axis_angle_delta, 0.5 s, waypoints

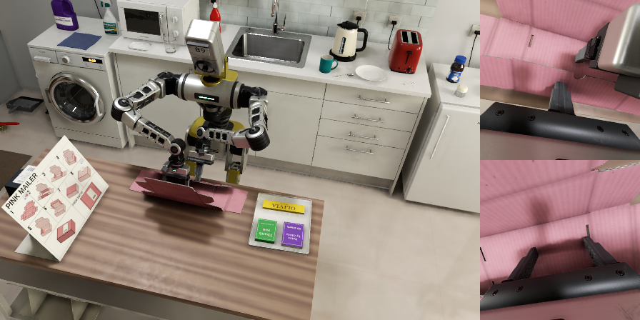R 439 -41 17, 27 1 -96, 2 -100 0, 89. L 360 39 37, 53 1 -85, 2 -100 1, 0. Base. Camera 1682 557 1373, -73 -18 -65, -26 96 3

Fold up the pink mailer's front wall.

right position: -0.1 -0.1 -1.2; rotation: -0.24 0.80 0.55 0.9; gripper: 9.0
left position: 0.3 0.1 -0.4; rotation: 0.50 0.64 0.58 0.4; gripper: 0.1
base: 0.0 0.0 0.0
